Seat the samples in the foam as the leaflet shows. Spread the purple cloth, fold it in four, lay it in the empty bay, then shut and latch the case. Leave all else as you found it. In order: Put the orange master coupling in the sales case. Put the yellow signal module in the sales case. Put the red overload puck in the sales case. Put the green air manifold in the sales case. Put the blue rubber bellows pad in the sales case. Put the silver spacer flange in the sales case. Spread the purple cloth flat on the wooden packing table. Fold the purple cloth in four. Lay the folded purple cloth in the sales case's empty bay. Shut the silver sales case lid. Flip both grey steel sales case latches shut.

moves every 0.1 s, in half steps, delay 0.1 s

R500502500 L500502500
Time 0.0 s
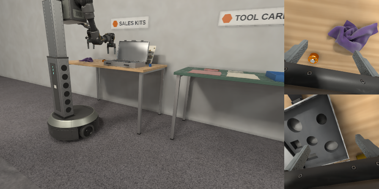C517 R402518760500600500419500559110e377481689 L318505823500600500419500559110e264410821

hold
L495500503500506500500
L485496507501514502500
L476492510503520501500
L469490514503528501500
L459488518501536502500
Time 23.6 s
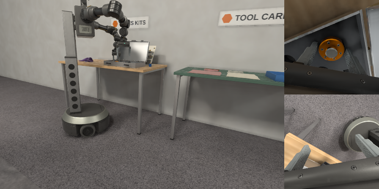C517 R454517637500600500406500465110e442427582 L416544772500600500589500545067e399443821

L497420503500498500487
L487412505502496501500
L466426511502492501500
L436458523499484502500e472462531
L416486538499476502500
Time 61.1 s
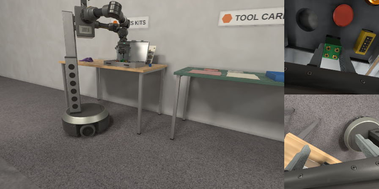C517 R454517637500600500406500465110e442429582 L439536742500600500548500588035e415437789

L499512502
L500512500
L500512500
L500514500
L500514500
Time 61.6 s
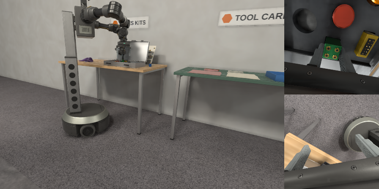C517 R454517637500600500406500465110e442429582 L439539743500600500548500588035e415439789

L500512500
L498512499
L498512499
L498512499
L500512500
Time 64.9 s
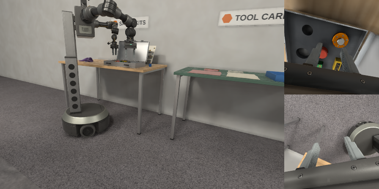C517 R473520611499600500404499471060e433428573 L409521767501600500548500588045e402427819

R546508435501506498500 L435500554
R545508437498506499500 L465500528499500502500
R547508436498504499500 L490502508
R549510437498504499500
R541510444498504499500
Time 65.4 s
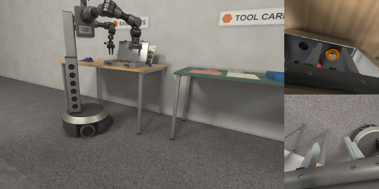C517 R485522594500600500403500475060e433429573 L398521776500600500548500588045e392427831

R522504471
R505500494
hold
hold
hold
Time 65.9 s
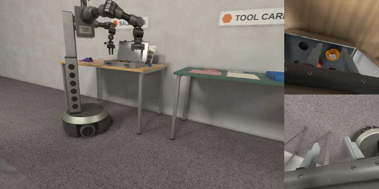C517 R489522588500600500403500476060e435430574 L398521776500600500548500588045e392427831

hold
R500504500
R500504500 L500502500
hold
hold
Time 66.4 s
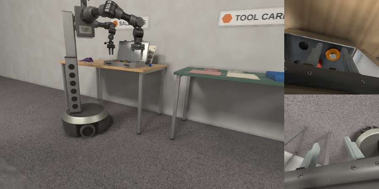C517 R489523588500600500403500476060e435430575 L398521776500600500548500588045e392427831

B500500502
B500500510
B500500523
R500500504 B500500537
R501500507500500500500 L497504505 B500500549
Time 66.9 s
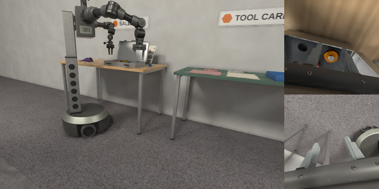C517 R494523595500600500404500472060e439430578 L395521779500600500544500590045e388427833

B500500559
R501502503 B500500567
B500500571
R500502500 B500500576
R499500502 B500500576
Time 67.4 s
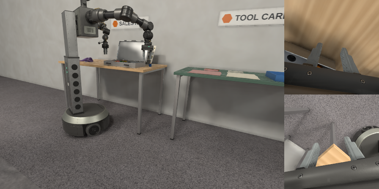C517 R514523638500600500413500450060e463430605 L374521792500600500521500598045e357427842

L499502501500498500500 B500500574
B500500569
B500500562
B500500553
B500500542
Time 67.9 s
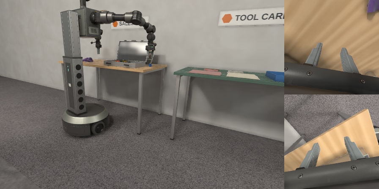C517 R523523687500600500429500429060e483430644 L348521800500600500494500600045e317427844

R501502497 B500500529
R501502495 L502502499 B500500516
R501504495 L503502498500502500500
hold
hold
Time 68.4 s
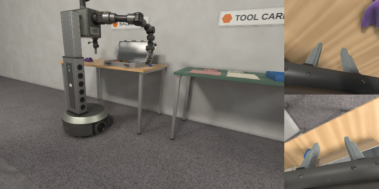C517 R523523701500600500435500424060e488430659 L340521801500600500488500599045e303427842

hold
R498500501
hold
hold
hold
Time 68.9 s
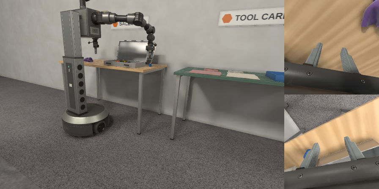C517 R523523701500600500435500424060e487430658 L340521801500600500488500599045e304427842

R514506533502500503500
R529510566505500504500
R535512586506500506500
R534512584504500507500
R532512581506498506500
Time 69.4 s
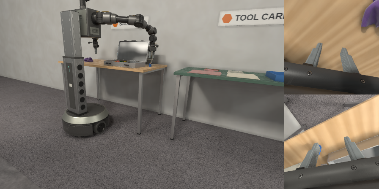C517 R529524714496600503435500424060e489432672 L341521801500600500488500599045e304427842

R527514575506498506500
R512518565507500508500
R497522559508500507500
R480528550509500508500
R469532538510500510500
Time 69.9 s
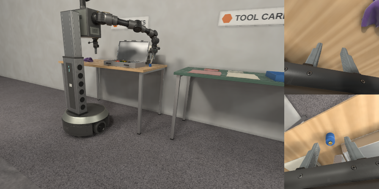C517 R532529733489599510435500424060e485440702 L341521801500600500488500599045e304427842

R477522520507500508500
R491508505
hold
hold
hold
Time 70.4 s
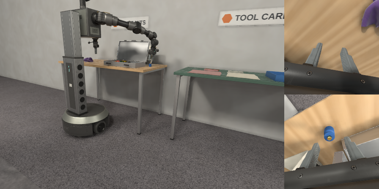C517 R528532736484598513435500424060e483443705 L341521801500600500488500599045e304427842

hold
hold
R500500500
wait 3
R500522504
R499542510
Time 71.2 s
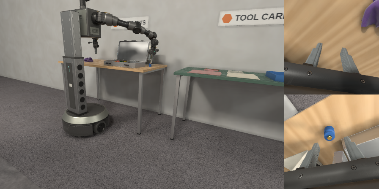C517 R528532736484598513435500424060e483443705 L340521801500600500488500599045e304427842

R498550513
R497546511
R495544507
R496540505
R498526504
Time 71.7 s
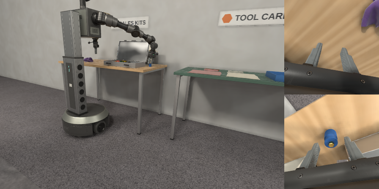C517 R528543739484598513435500424060e479453711 L341521801500600500488500599045e304427842

R501510502
hold
R500502500500500500466
hold
hold
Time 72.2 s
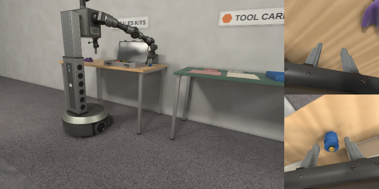C517 R527546739484598513435500424060e478456712 L341521801500600500488500599045e304427842

hold
hold
hold
hold
hold
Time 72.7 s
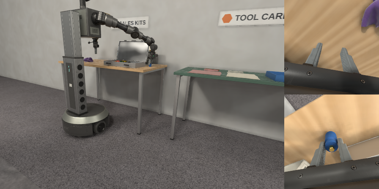C517 R527546739484598513435500424029e478456712 L341521801500600500488500599045e304427842

hold
R509456492499502498497
R521412484498502497500
R535398469490500487500
R536414454482498480500
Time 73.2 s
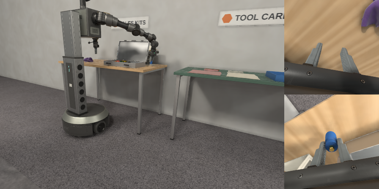C517 R531535737487598512435500424027e481448710 L341521801500600500488500599045e304427842

R512440449483496482500
R483464450488496486496
R456482447492494491509e522464370
R429490444497490495490
R407498445500490500500
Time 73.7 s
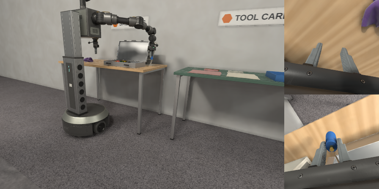C517 R528523723501600500438500422026e489434685 L341521801500600500488500599045e304427842

R404500453501490502500
R440504472
R479504491500498504503
hold
R499504503
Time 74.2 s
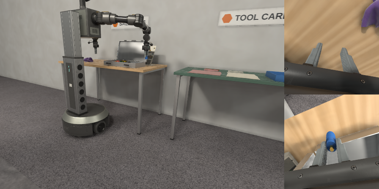C517 R513522716500600501442501418023e488432664 L340521801500600500488500599045e304427842

hold
hold
hold
R500502500
hold
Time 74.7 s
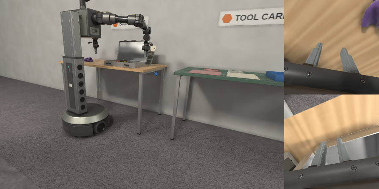C517 R513522716500600501442500418026e488432665 L340521801500600500488500599045e304427842

hold
hold
hold
hold
hold
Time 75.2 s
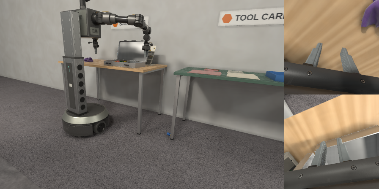C517 R513522716500600501442500418026e488432665 L340521801500600500488500599045e304427842

hold
R509502463499518498534
R519504425498534497500
R524506405498540497500
R524504408498540497500
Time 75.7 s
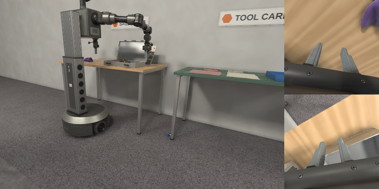C517 R515523706501600499430500429037e487433658 L340521801500600500488500599045e304427842

R523504411496542498500
R521506412497542499500
R521506412497540499500
R524504408496540498500
R524504408495540499500
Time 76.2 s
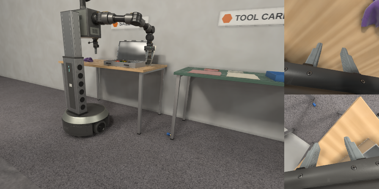C517 R521523682502600496408500460060e483433643 L340521801500600500488500599045e304427842

R522504409495542499500
R522504409496542500500
R521504412497540499500
R521504412497540499500
R521506407495542499500
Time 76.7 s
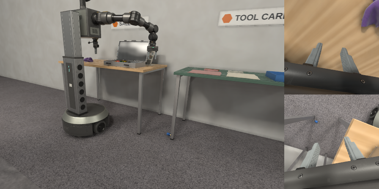C517 R527524657500600492400500497060e480433635 L341521801500600500488500599045e304427842

R522506409496540500500
R520504415496538500500
R512502449497524499500
R503502482
hold
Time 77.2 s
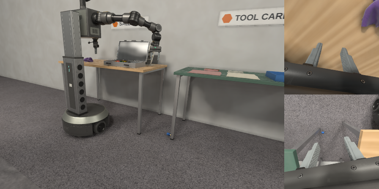C517 R532525638497599490404500527060e479433633 L341521801500600500488500599045e304427842

hold
hold
R465500531 L499502498500522500515
R429500566502500499500 L501502497500546500500
R412496580 L498502497500556500500
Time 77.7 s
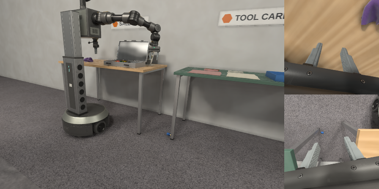C517 R527525643498599490404500527060e478433631 L341521801500600500499500600051e304427842

R409496579503498501500 L498502497500556500500
R410498581505498501500 L499502498500556500500
R412500580 L501502497500554500500
R413500582503500501500 L502502496500554500500
R413498582503500501500 L500502496500552500500e506494499
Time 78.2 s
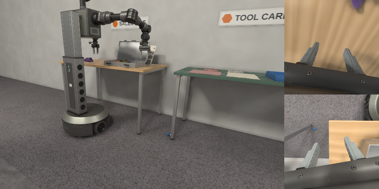C517 R504524664499600492403501526060e474431624 L341521800500600500548500588060e304428842

R410498581 L499502498500532500500
R412498580505498501500
R412500580
R412500580503500501500 L500502500502500499500
R410500581503500501500e536504576
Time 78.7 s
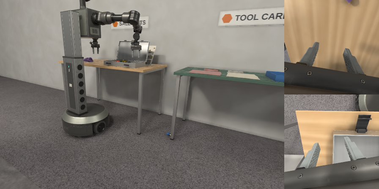C517 R481523685499600495403501525060e478432631 L341521800500600500564500577060e305428842

R414498579e536500588
R413496582503498501500e535502602
R412500580503498501500e532498620
R412500580503500501500e526480642
R416498578504500500500e516466652
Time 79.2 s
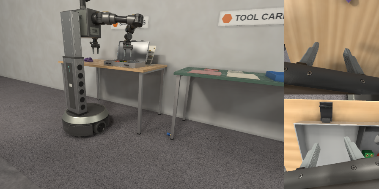C517 R458522707500600497403501525060e487433658 L341521800500600500565500576060e306428842

R411496578e501476663
R417498573503500501500e486482653
R448500546e487490597
Re494492533 L500500500
R499502498
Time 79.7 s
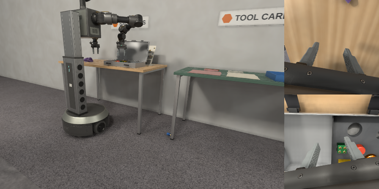C517 R439521724501600499403501525060e487428696 L340521800500600500565500576060e306428842

hold
hold
R499502503
R499502505 L498504504
L497504502
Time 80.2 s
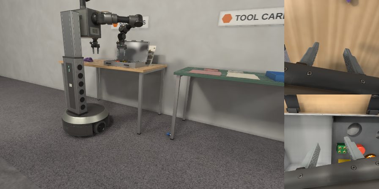C517 R440521723500600500403500525060e487427695 L341521800500600500565500576060e306428842

hold
hold
hold
R501502502
B500500499
B499500494
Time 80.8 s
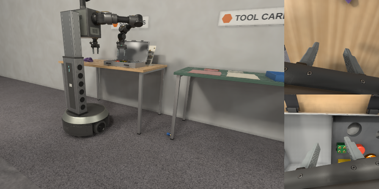C517 R440521724500600500403500525060e487427696 L340521800500600500564500576060e305428842

B498500488
B498500481
B497500475
R501502497 L502500499 B496500468
B495500463
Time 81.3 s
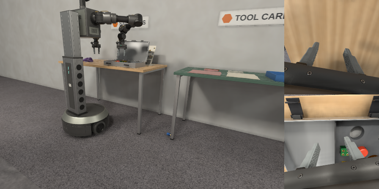C517 R440521717500600500405500530060e486427687 L345521799500600500568500573060e312428842

B495500457
B494500452
B493500447
L502502499 B492500442
R499502499 L501502499 B492500437
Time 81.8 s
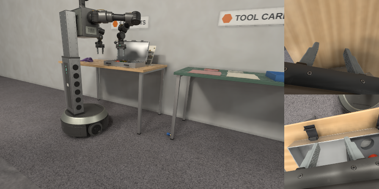C517 R440521696500600500411500545060e480427658 L360521792500600500580500561060e335428841

B491501432
B491501429
B491501425
R498502499 B490501422
L500502500500502500500 B489501421
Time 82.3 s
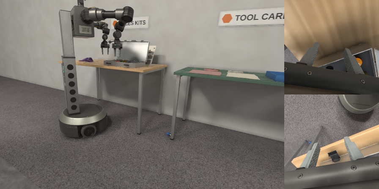C517 R433521664500600500425500567060e462427618 L380521778500600500592500538060e368428831

B489501418
B489501417
B489501416
B489501415
B489501415
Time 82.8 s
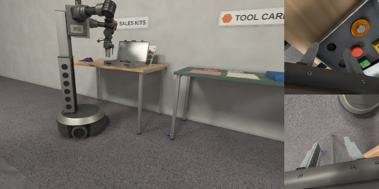C517 R414521630500600500449500586060e427428577 L398521755500600500600500507060e403428809

B489501414
B490501415
B490501416
R500502500 B489501418
B489501422
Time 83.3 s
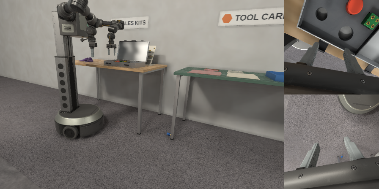C517 R384521603500600500479500598060e380428548 L409521726500600500597500475060e431428776

B490501423
B491501426
B491501429
B492501434
B492501439
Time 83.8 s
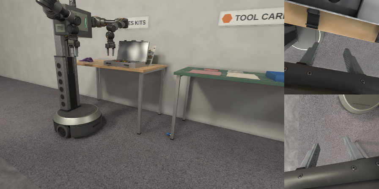C517 R351521588500600500508500600060e332428537 L410521699500600500586500449060e445428741

B492501442
L499502503 B493501448
R501502502 B494501453
R503502501 B495501459
B496501464
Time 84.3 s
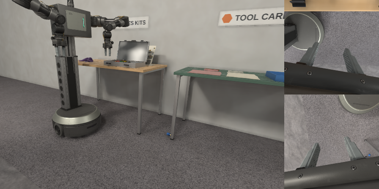C517 R325521583500600500528500596060e296428537 L406521680500600500574500432060e449428713

B497501470
L501502502 B497501476
B498501482
R503502500 L500502503500498500500 B499501489
R503502500
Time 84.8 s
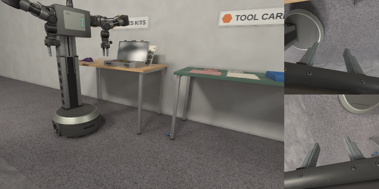C517 R312521583500600500538500592060e278428540 L402521670500600500566500425060e449428699

B501501499
B504501500
B508501501
B512501501
B516501500
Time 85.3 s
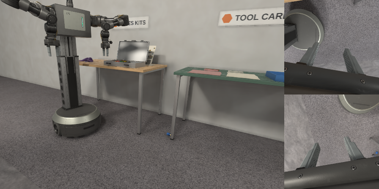C517 R313521582500600500538500592060e279428539 L403521669500600500566500425060e450428698

B519501499
B522500499
B526500499
B529500499
B532500499
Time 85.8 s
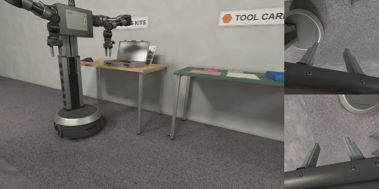C517 R323521575500600500537500593060e290428531 L412521664500600500568500426060e458428693

B536500500
B539500501
B541500501
B544500501
B547499502
